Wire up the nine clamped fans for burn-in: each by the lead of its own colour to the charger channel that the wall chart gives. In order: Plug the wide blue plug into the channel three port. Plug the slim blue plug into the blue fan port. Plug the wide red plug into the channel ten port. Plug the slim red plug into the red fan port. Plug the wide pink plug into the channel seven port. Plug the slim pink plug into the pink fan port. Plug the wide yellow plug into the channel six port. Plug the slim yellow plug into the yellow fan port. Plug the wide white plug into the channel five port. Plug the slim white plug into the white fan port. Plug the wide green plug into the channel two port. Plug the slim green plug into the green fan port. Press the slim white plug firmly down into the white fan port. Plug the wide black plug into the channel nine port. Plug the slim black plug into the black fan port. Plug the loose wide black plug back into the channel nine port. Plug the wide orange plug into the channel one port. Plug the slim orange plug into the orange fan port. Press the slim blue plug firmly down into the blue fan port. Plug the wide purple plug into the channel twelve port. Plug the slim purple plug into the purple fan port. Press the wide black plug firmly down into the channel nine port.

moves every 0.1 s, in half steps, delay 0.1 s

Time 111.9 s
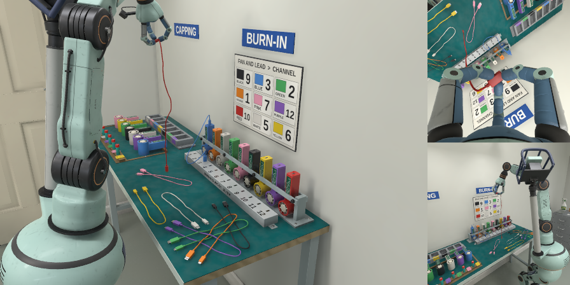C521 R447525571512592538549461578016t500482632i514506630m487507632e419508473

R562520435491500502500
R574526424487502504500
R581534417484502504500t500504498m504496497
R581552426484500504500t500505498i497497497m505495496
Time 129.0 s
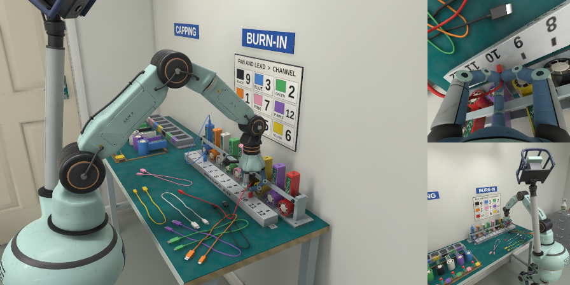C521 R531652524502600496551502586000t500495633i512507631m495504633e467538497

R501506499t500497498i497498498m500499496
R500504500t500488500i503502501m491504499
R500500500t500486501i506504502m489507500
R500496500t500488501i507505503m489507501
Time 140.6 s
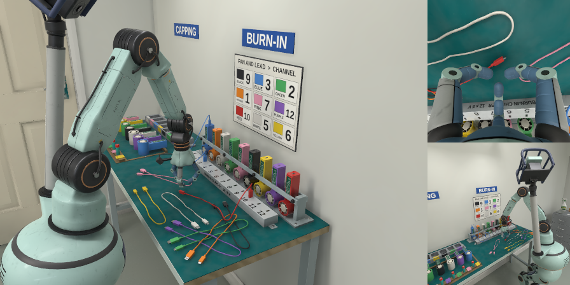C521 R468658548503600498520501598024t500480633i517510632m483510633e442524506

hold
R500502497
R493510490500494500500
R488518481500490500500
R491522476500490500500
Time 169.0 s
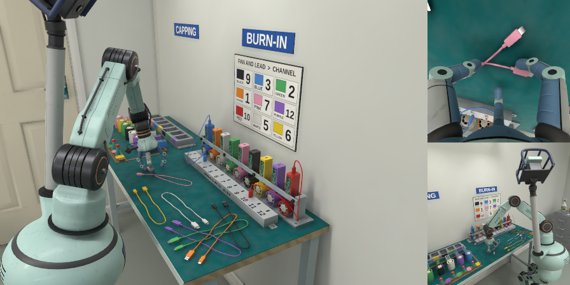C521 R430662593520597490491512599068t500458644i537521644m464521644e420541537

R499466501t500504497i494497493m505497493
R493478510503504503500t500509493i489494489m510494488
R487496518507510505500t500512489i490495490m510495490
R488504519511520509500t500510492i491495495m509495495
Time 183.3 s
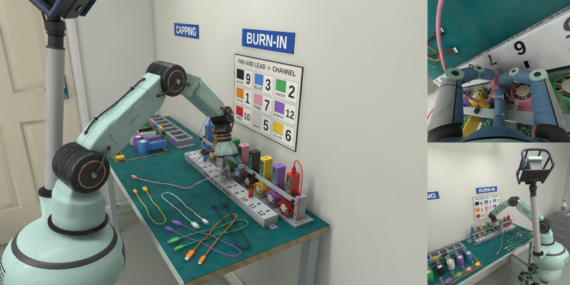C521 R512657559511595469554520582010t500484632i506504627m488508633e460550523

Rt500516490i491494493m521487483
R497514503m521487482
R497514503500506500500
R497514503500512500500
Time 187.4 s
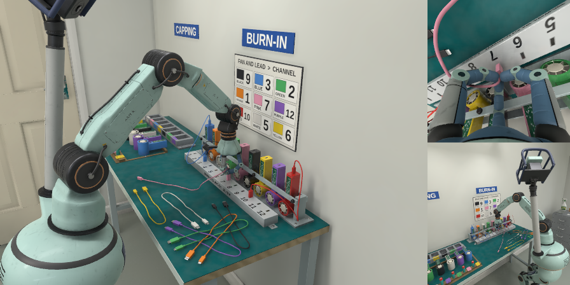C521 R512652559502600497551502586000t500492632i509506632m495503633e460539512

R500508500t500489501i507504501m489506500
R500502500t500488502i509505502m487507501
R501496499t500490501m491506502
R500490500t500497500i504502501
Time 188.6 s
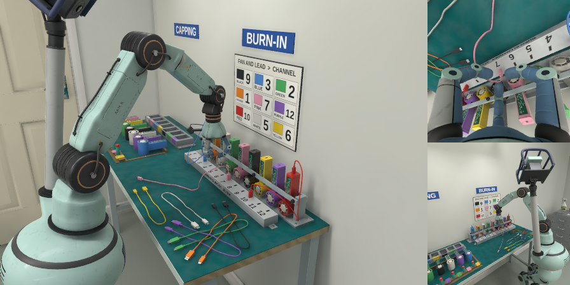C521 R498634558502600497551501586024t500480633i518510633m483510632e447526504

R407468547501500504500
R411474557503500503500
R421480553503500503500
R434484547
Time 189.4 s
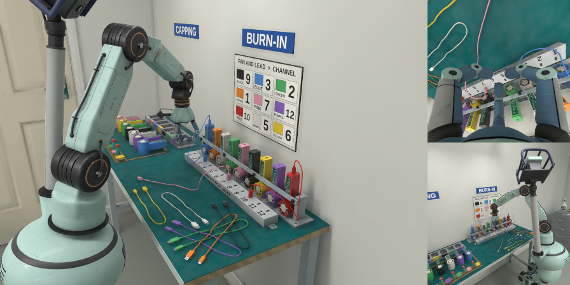C521 R466623575501600499551500586024t500480633i518510633m483510632e434520505

hold
hold
hold
B500504500
B500511500
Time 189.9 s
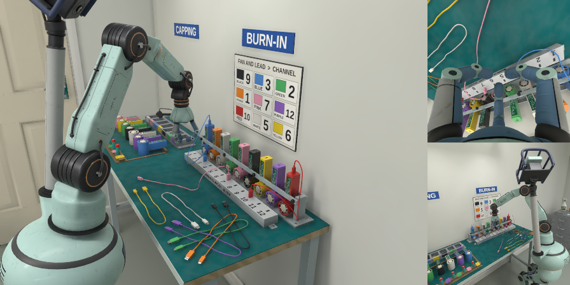C521 R466623575500600500551500586024t500480633i518510633m483510632e434520505

B499519500
B499526500
B499530500
B498531500
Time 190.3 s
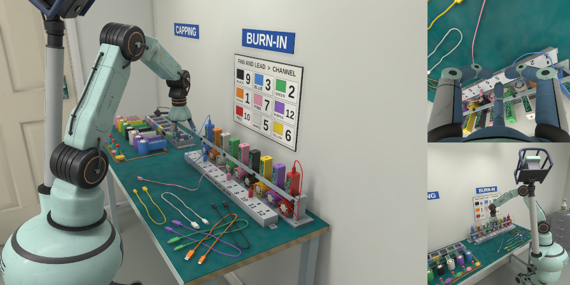C521 R462623581500600500551500586024t500480633i518510633m483510632e430520511

B498530500
B499527500
B499522500
B500515500
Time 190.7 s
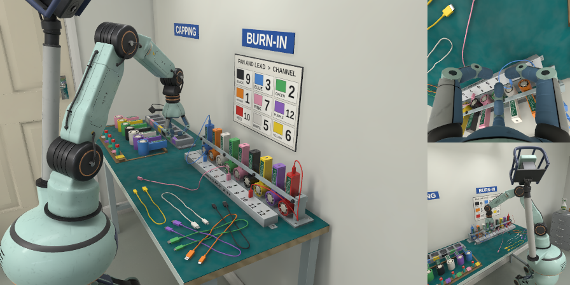C521 R455623593500600500551500586024t500480633i518510633m483510632e423520522

B500507500
hold
hold
hold
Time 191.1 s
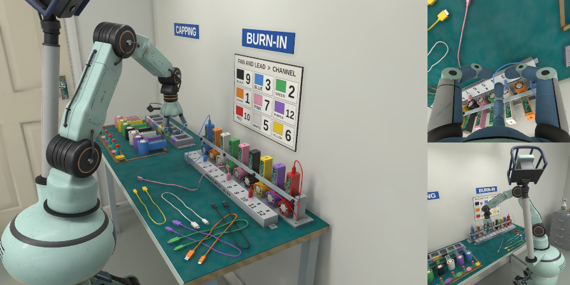C521 R453623596500600500551500586024t500480633i518510633m483510632e421520526

hold
hold
hold
R483506491500496500500
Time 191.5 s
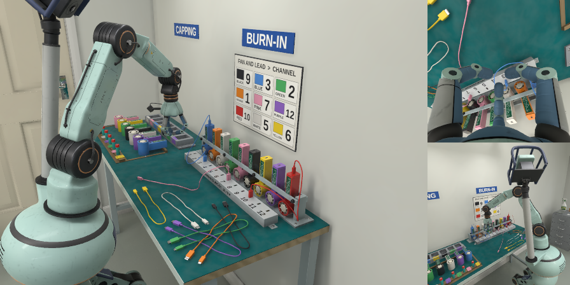C521 R453623596500600500551500586024t500480633i518510633m483510632e421520526

R463514480500490500500
R440520468499482499500
R425528457499476499500
R411538451499466499500
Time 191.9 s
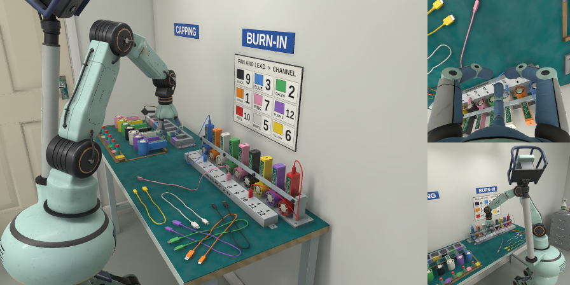C521 R445626592500600500544500590024t500480633i518510633m483510632e419518523

R405548446499458499500
R414568454497456500500
R434584463497460500500
R460588477497470500500
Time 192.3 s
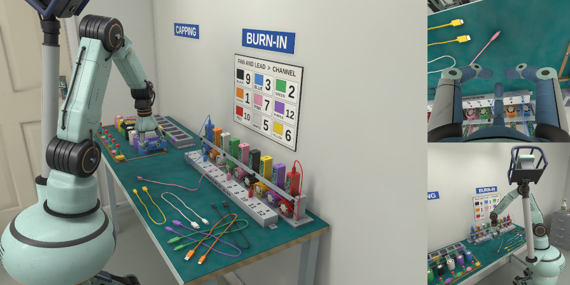C521 R426637582503600499517500599024t500480633i518510633m483510632e413515520

R479580489499480501500
R493564495
R499546499500498500500
R500526500
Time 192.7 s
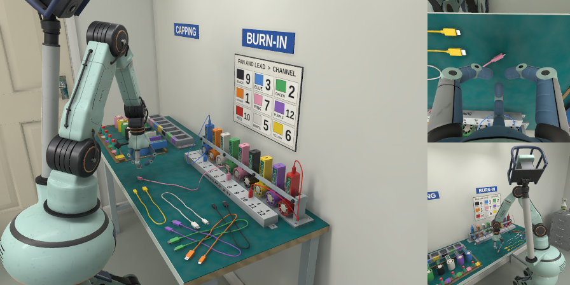C521 R420654579503600498501502600024t500480633i518510633m483510632e415520530

hold
hold
hold
R507518496
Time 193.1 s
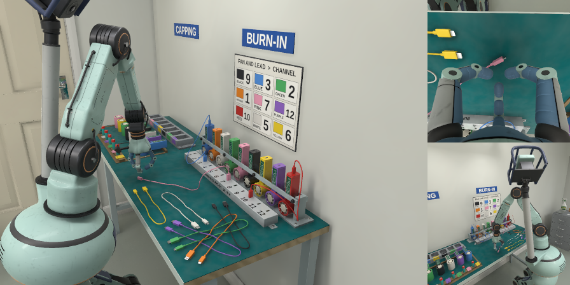C521 R420658579503600498500502600024t500480633i518510633m483510632e415522533

R513536493
R512536495
R503524497
R499514499
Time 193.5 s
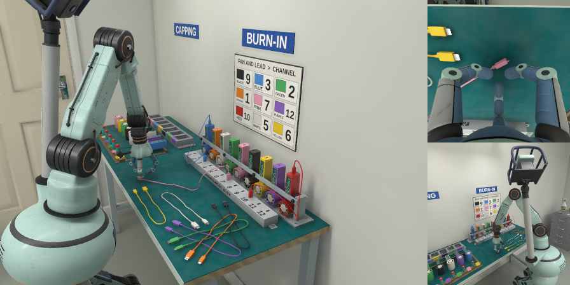C521 R422663578503600498501502600024t500480633i518510633m483510632e417525537

R499508499
R497504494
R495502488
R493500487
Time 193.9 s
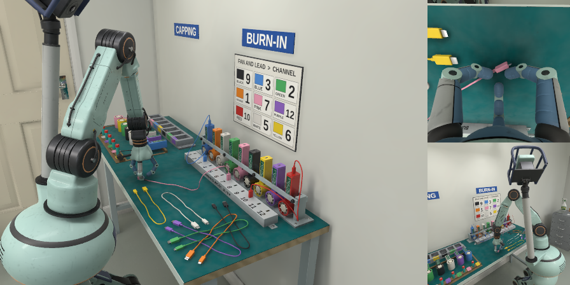C521 R422666577503600498501502600024t500480633i518510633m483510632e418526538

R492500488
R492500488
R492500488
R492500491
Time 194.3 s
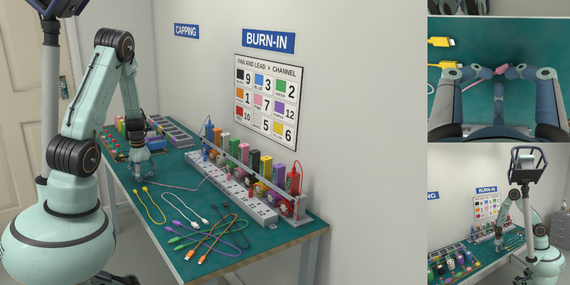C521 R420666574503600498501502600024t500480633i517510633m483510632e417525537

R492500491
R495500494
R496502498
R497502500
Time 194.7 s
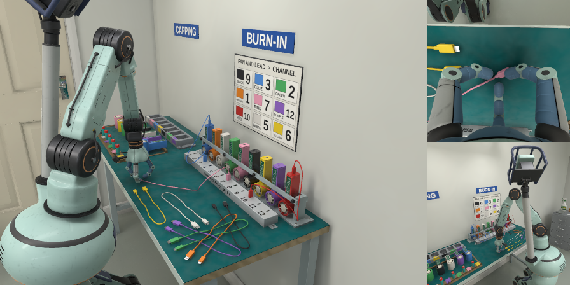C521 R419666573503600498501502600024t500480633i517510633m483510632e416525536

hold
hold
hold
R499500501500504500500
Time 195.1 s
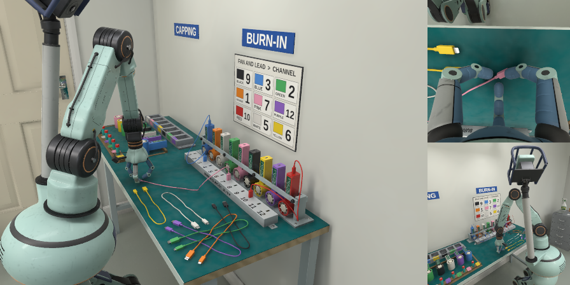C521 R418666572503600498500502600024t500480633i517510633m483510632e416525537

R497500506500506500500
R494500505
R491500505
R491502505
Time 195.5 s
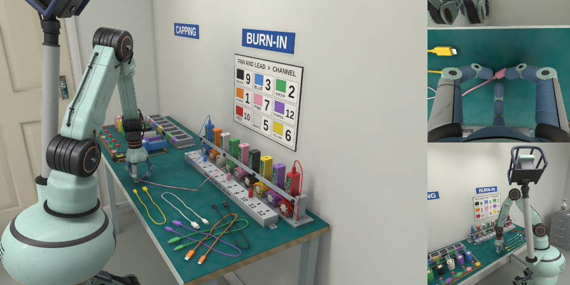C521 R418666573503600498503502600024t500480633i517510633m483510632e416525537

R494504505
R497504503
R499504501
R500504500
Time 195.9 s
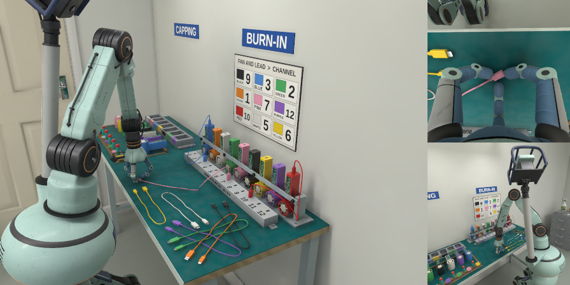C521 R416666574503600498503502600024t500480633i517510633m483510632e415525538

R501504499
R501504499
R500504500i499500500
R500504500
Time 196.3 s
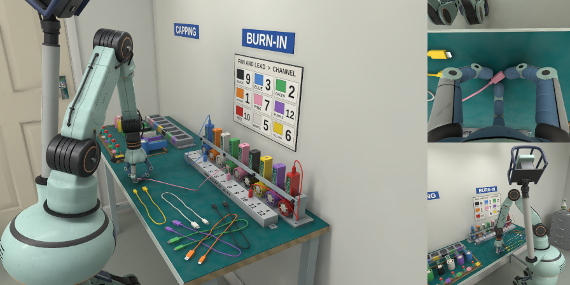C521 R416667574503600498503502600024t500480633i518510632m483510632e416526539

hold
hold
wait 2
R500502500
R500506500
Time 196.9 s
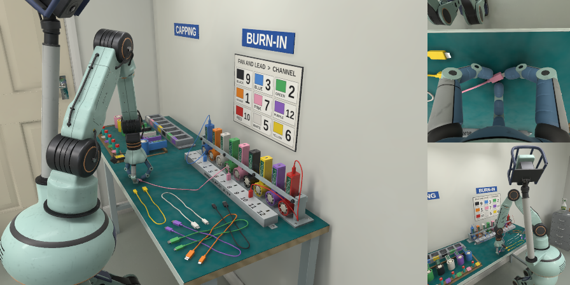C521 R416668574503600498503502600024t500480633i517510632m483510632e416526539

hold
hold
Ri500500501
R500500500
R500488500
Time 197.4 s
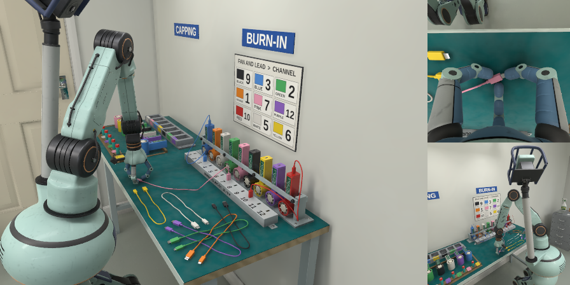C521 R416668574503600498503502600023t500480633i517510632m483510632e416526540

R500474500i500500501
R500464500
R501460499
R500466500
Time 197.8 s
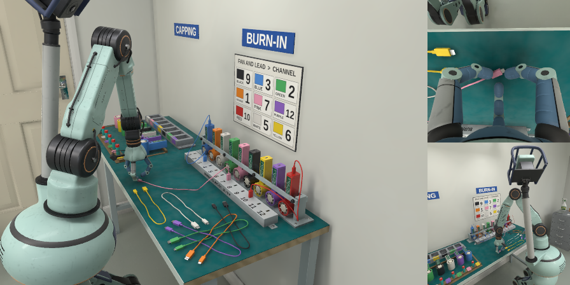C521 R416663574503600498503502600024t500480633i517510633m483510632e415523536

R500476500
R501488501
hold
hold
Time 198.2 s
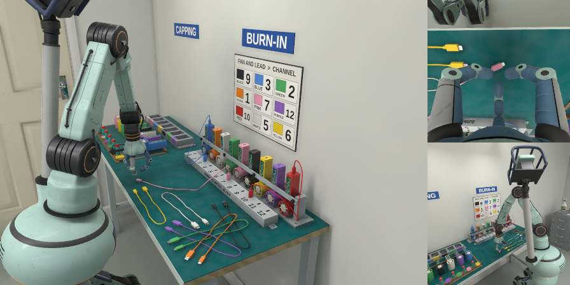C521 R416658574503600498503502600023t500480633i517510633m483510632e414521531

hold
R507500507
R516500515500498500500
R522500518500496500500
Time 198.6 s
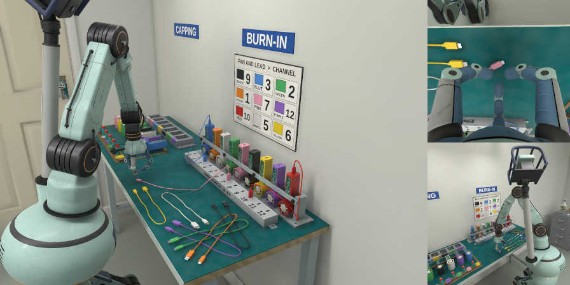C521 R418658575503600498503502600023t500480633i517510633m483510632e414521531

R519500518500496500500
R511500512
hold
hold
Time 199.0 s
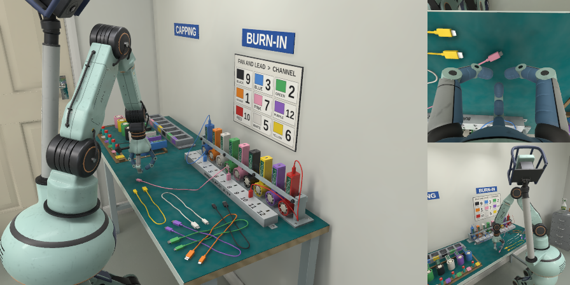C521 R421658578503600498501502600023t500480633i517510633m483510632e415522533

hold
R489504483500504500500
R480510469500510500500
R483522475500510500500
R491534487500506500500
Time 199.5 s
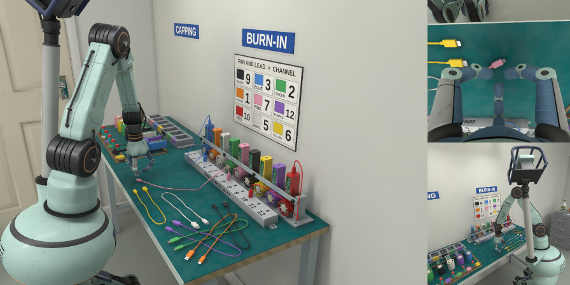C521 R418659574503600498505502600023t500480633i517510633m483510632e415521532

R496534496
R499526499
R500518500
R500514500
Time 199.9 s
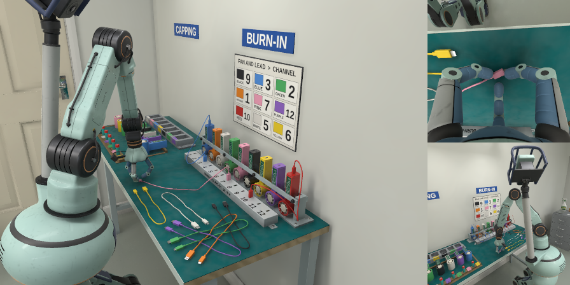C521 R417666573503600498507502600023t500480633i517510633m483510632e416525537

R500508500
R500506500
hold
hold
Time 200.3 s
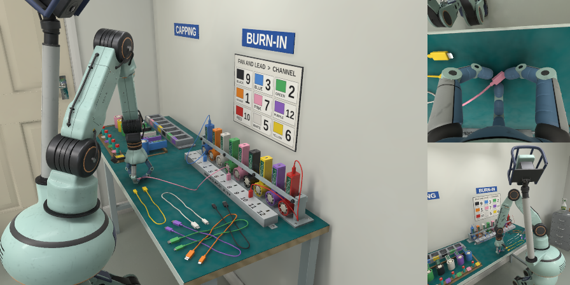C521 R417667574503600498507502600023t500480633i517510632m483510632e416526538

hold
Rt500505500i501500501m504497500
R501504499
Rt500505500m504498500
Rt500504500m504498500
Rt500499500m501500500
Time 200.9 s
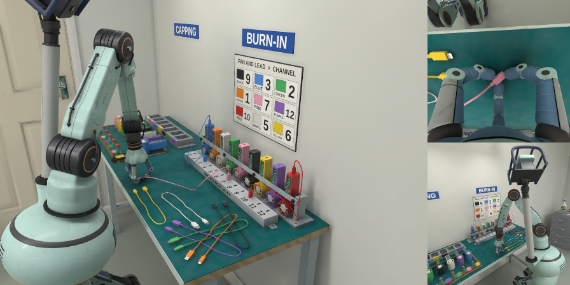C521 R417667574503600498507502600018t500484633i517510632m486508633e416526539

Rt500501498i497499499m503498498
Rt500503497i495497498m505497496
R501502499t500504497i494497497m506496495
R501494499t500504498i494497498
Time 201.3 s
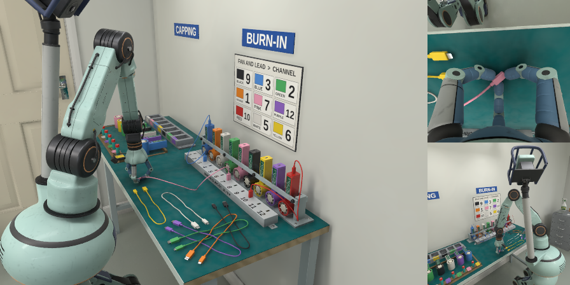C521 R417668574503600498507502600016t500485632i517510631m488507632e416526539

R501486499m505497497
R500476500t500502499i498499500m503498499
R500468500
R500466500m503497498
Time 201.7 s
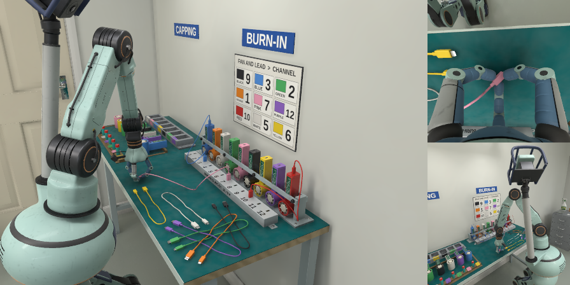C521 R417665573503600498507502600014t500486632i515509632m488507632e416524536

R500468500
R500480500
hold
hold
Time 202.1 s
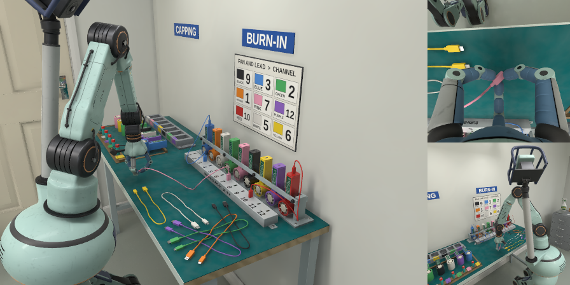C521 R417658573503600498507502600015t500486632i515509632m488507632e414521531

hold
R500478500500502500500t500503499i497498498
R500452500499504499500m503496497
R503426500499506496500
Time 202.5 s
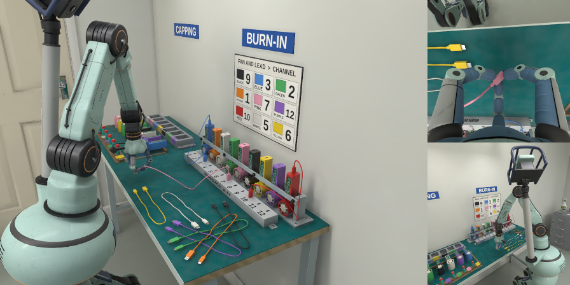C521 R418655573503600498508502600015t500486632i515509632m488507632e414520529

R507406499496508493500t500503498i497497497m504496497
R527396491495510491500t500504498i496497497m505496497
R553396484495512491500t500505497m505496496
R582414474493516490500i495496496m506495496
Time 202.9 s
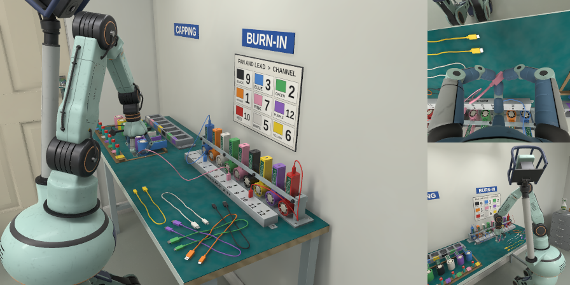C521 R422635572508600495514503599014t500486632i515508631m488507632e410513515

R603434465492518488500
R615450462493518487500
R616458461494518484500
R619462464494518484500
